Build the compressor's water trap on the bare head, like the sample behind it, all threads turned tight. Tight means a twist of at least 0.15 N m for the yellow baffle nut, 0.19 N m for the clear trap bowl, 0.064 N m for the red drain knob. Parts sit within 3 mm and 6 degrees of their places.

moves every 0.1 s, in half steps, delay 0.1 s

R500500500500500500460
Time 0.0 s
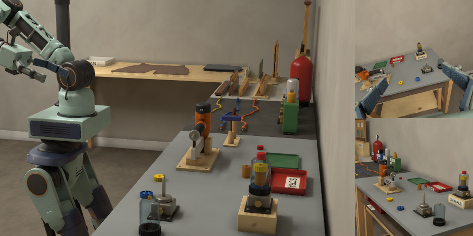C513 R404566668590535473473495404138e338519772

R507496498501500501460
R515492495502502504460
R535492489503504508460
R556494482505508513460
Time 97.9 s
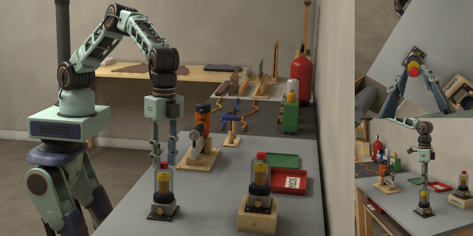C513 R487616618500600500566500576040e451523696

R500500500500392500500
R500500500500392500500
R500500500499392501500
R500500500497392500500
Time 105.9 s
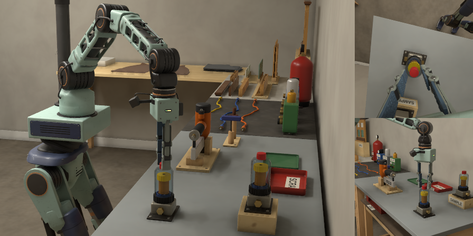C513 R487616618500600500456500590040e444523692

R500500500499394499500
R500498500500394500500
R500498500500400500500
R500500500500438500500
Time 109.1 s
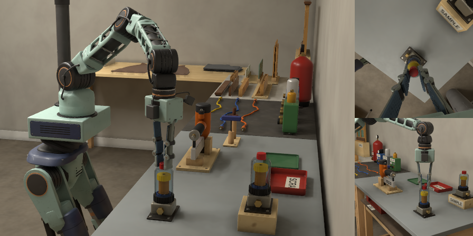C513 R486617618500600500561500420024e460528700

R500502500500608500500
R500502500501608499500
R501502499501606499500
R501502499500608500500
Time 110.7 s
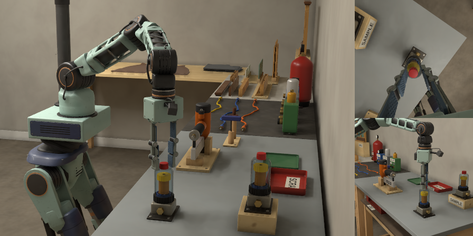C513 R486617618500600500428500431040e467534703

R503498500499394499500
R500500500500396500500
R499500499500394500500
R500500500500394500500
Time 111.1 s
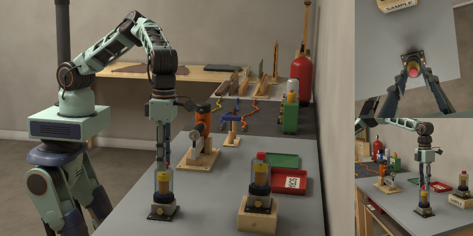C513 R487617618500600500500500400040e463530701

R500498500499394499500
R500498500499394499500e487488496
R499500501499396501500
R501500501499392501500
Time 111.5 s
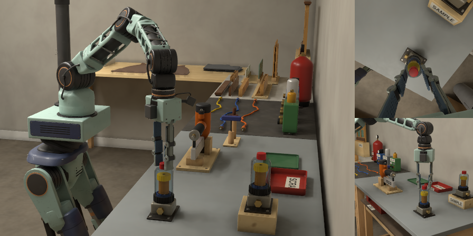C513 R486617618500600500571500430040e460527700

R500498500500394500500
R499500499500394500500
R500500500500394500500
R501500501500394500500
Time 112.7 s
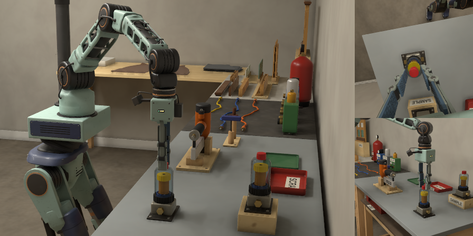C513 R487617618500600500493500600040e446523693

R500500500500396500500
R500500500500394500500
R500500500497396500500
R500500500499396499500
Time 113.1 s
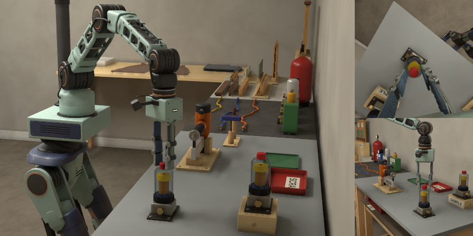C513 R486617618500600500424500565040e442522690

R501500501500400500500e488500492
R500500500500436500500
hold
R499500499500498500500
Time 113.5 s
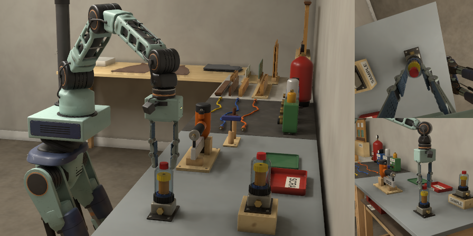C513 R487617618500600500403500523040e440522689

R499500499
R500500500500500500479
hold
R500498500
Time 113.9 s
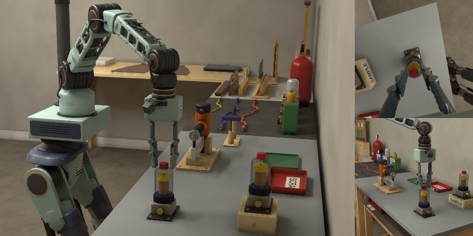C513 R486617618500600500403500523033e440522689

R499498499
R499498499500508500500
R499498499500546500500
R500498500500584500494
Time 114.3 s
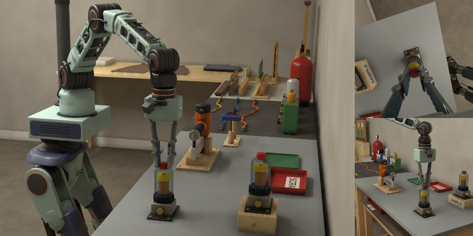C513 R486617618500600500407500537024e441522690

R500498500500602500500
R500500500500606500500
R501500501501606501500
R503500500501608499500
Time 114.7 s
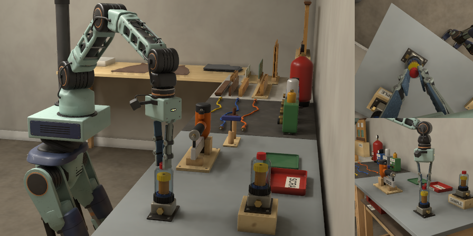C513 R486616618500600500450500587024e444522692

R501500499500608500500
R501500499500606500500
R501502499500606500500
R499502499500610500500
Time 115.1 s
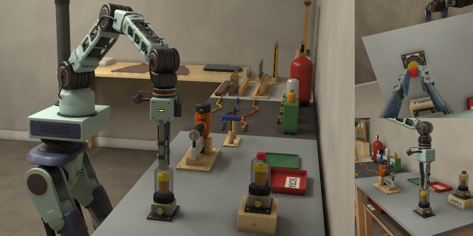C513 R487616618500600500527500596025e448523694

R499502499500610500500
R499502499500608500500
R500502497500608500500
R499502499500610500500
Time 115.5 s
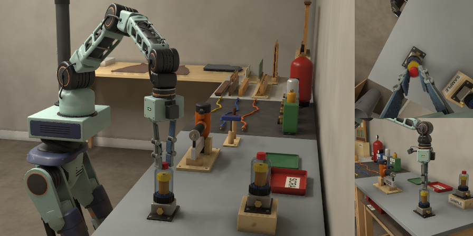C513 R487616618500600500593500538025e453524697

R499502499500608500500e523510514
R497502500500606500500
R499502499500608500500
R499502499501606501500
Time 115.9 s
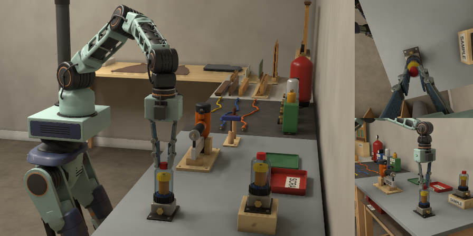C513 R486616618500600500591500459024e457526699

R499502499501606501500
R500502500500606500500
R501502501500606500500
R501502501500608500500
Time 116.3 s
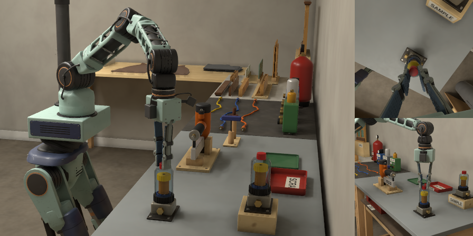C513 R486616618500600500544500410024e460528700

R503502500500608500500
R501502499499608499500e523516511
R501502499499606499500
R500502497500606500500
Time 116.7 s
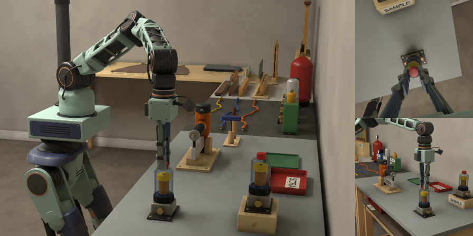C513 R486617618500600500457500410025e465532703

R499502499500608500500
R499500499500602500500
R500500497500564500500
hold
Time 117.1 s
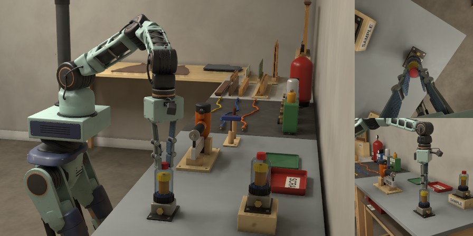C513 R487617618500600500411500454025e468534704

hold
hold
R499500499500500500516
R499500499500492500500
R499500499499456501500
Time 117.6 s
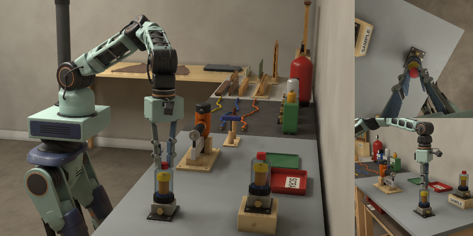C513 R486617618500600500410500457027e468534703

R500500500499416501500
R501500501500398500500
R501500501500396500500
R500500500500392500500e489490495
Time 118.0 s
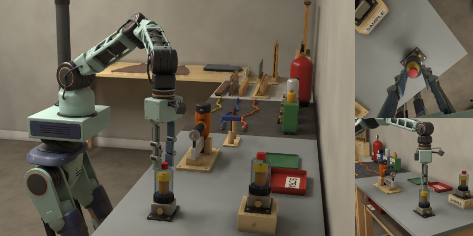C513 R486617618500600500452500413040e464531702

R500498500500394500500
R500500500500396500500
R500500500500394500500
R500500500500392500500
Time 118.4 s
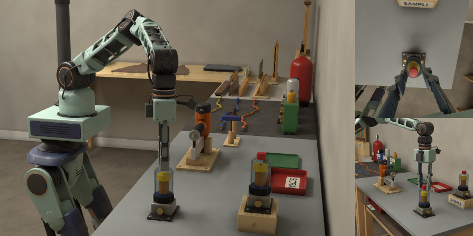C513 R486617618500600500528500404040e461529701

R500498500500392500500
R500500500500394500500
R500500500499396499500
R501500501499392499500
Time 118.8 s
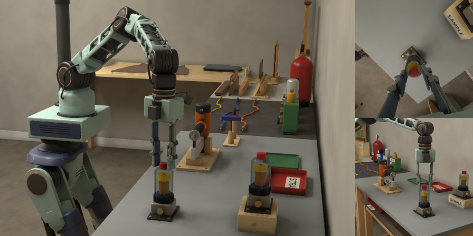C513 R486617618500600500589500454040e457526699

R500500500500392500500
R500498500499396501500
R500500500499396501500
R499500501500394500500
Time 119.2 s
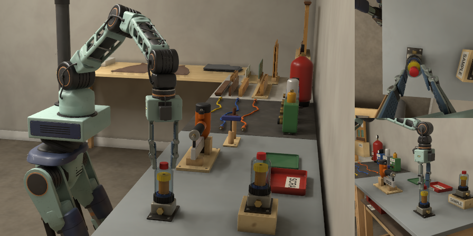C513 R486617618500600500597500522040e454524697

R500500500500396500500e486496492
R500498500500394500500
R500500500500394500500
R499500499500394500500
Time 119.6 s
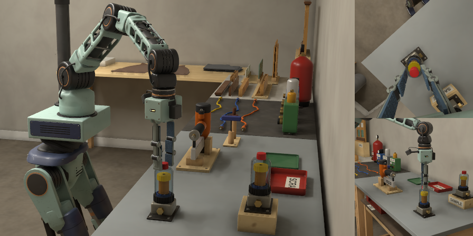C513 R486617618500600500543500590040e449523695

R500500500499394501500
R503500500499394501500
R500500500500396500500
R499500499500394500500
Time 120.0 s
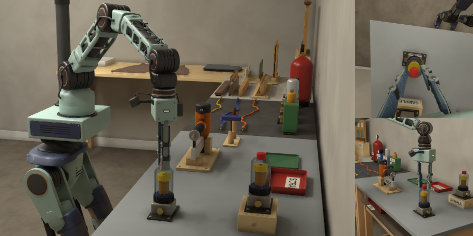C513 R487617618500600500465500594040e445523692

R499498499500394500500
R501500501500392500500
R500500500500402500500
R500500500500438500500
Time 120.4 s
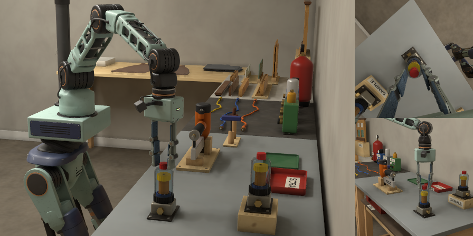C513 R486617618500600500409500541040e440523689

R500500500
hold
hold
R500498500499500499479
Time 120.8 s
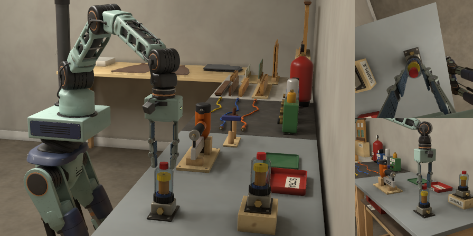C513 R486617618500600500403500523040e440523689

hold
R501498501500500500500
R501500501501508501500
R500500500500544500500
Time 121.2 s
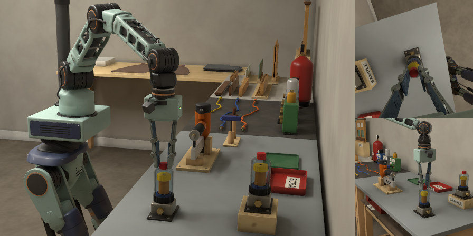C513 R486616618500600500403500524024e440523689

R500500500500584500500
R500500500500604500494
R500500500500606500500
R500500500501606499500
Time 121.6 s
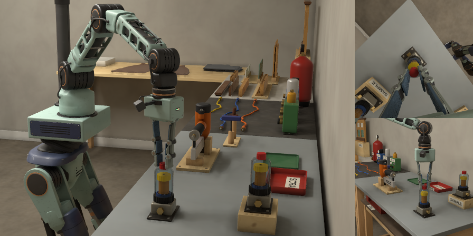C513 R486616618500600500434500575025e443522691

R501500499501608499500
R501500499500608500500
R501500499500608500500e526504516
R501502499500606500500
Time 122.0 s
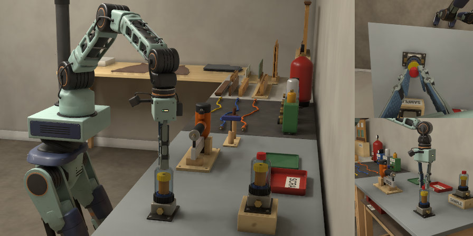C513 R487616618500600500508500600024e448523694

R500502497500610500500
R499502499500610500500
R499502499500608500500
R497502500500606500500
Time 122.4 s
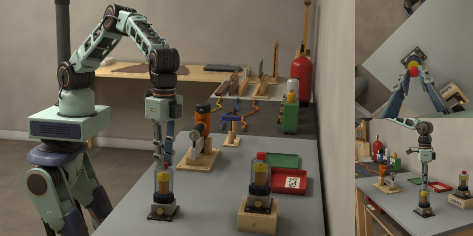C513 R487616618500600500578500563025e452524696

R499502499500608500500
R499502499500606500500
R499502499500608500500
R499502501500606500500
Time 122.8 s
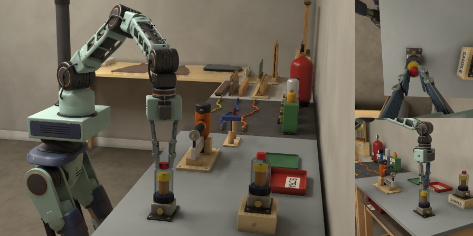C513 R487616618500600500599500488025e456526699

R499502501501606501500
R500502500503608500500
R500502500501608499500
R501502501500608500500e523514514
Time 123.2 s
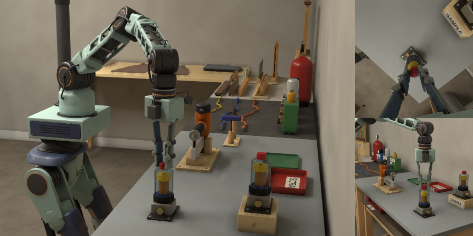C513 R486617618500600500560500420024e460528700

R503500500500606500500
R501502499500608500500
R499502499500606500500
R500502500500606500500
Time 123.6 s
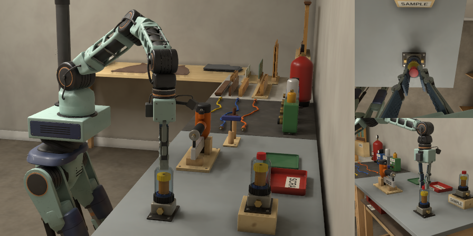C513 R486617618500600500485500401024e464531702

R501502499500610500500
R500502497500606500500
R499502499500600500500
R499500499500562500500e514512505
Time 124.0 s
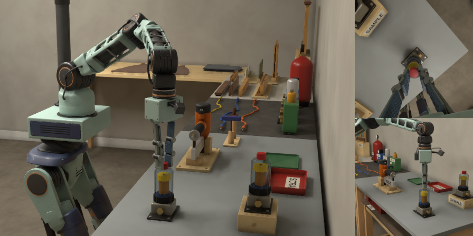C513 R487617618500600500419500441025e467534703

hold
R499500499499504501500
hold
R499500499500500500516
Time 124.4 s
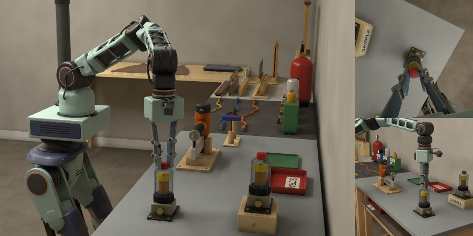C513 R487617618500600500410500457024e468535704

hold
R499498499
R501490501
R500478503497500500500
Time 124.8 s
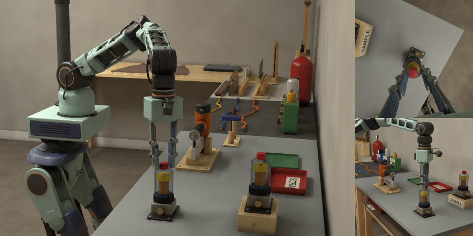C513 R486616618500600500410500457040e468534704

R497460506491496497500
R495444511489492495500
R489432520481490491500
R481430529478486488500
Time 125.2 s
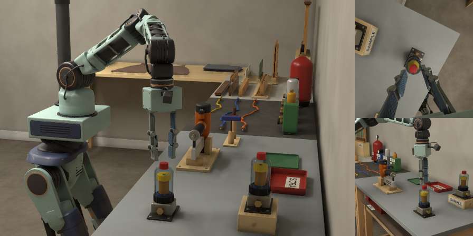C513 R486606620504600493411500454040e466524713

R474436544477484486500
R469448553476486485500
R466464556477486486500
R467478552483488489500
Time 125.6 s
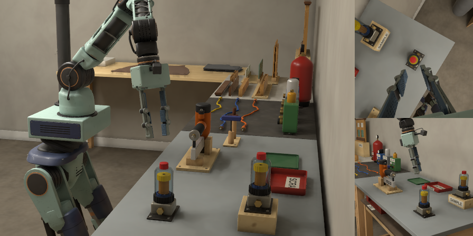C513 R480594629517595475417500444040e454504734

R475490537488492492500
R486498523493496496500
R495502511
R497502503500500500500
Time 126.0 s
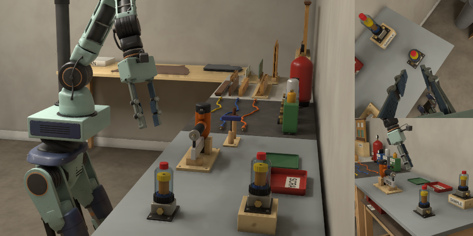C513 R475592637524592468420500440040e445497741

hold
R500500500
hold
hold
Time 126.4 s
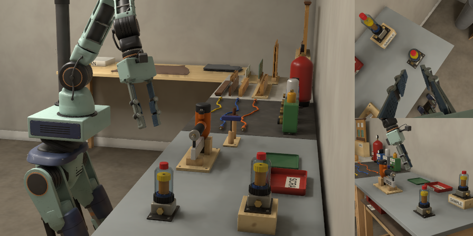C513 R475592637524592468420500440040e445497741

hold
hold
hold
hold
